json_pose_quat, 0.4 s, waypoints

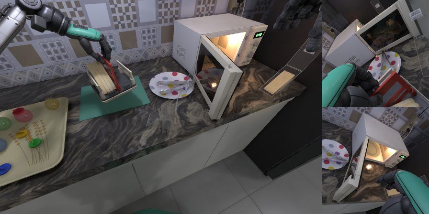R 428 -204 396, 0 0 -100, 100 0 0, 96, tips 15 -12 123, 21 106 124, 4 106 125, -13 107 122, -28 104 102. L 547 300 243, 8 -13 -99, -54 83 -15, 0, tips 17 -45 123, 22 -60 125, 4 -56 125, -12 -53 121, -28 -57 109. Base. Head 8 43. Camera 106 13 485, 69 11 -72, 15 -99 -1
{"right": {"position": [0.428, -0.204, 0.396], "rotation": [0.001, -0.707, -0.707, -0.002], "gripper": 0.096, "thumb": [0.015, -0.012, 0.123], "index": [0.021, 0.106, 0.124], "middle": [0.004, 0.106, 0.125], "ring": [-0.013, 0.107, 0.122], "little": [-0.028, 0.104, 0.102]}, "left": {"position": [0.547, 0.300, 0.243], "rotation": [0.019, -0.285, 0.955, -0.074], "gripper": 0.000, "thumb": [0.017, -0.045, 0.123], "index": [0.022, -0.060, 0.125], "middle": [0.004, -0.056, 0.125], "ring": [-0.012, -0.053, 0.121], "little": [-0.028, -0.057, 0.109]}, "base": [0.000, 0.000, 0.000], "head": [0.148, 0.747]}

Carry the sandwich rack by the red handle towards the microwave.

{"right": {"rotation": [0.001, -0.707, -0.707, -0.003]}, "left": {"position": [0.544, 0.182, 0.351], "rotation": [0.025, -0.403, 0.912, -0.067], "thumb": [0.018, -0.074, 0.107], "index": [0.020, -0.043, 0.118], "middle": [0.004, -0.047, 0.120], "ring": [-0.012, -0.050, 0.119], "little": [-0.028, -0.058, 0.109]}}
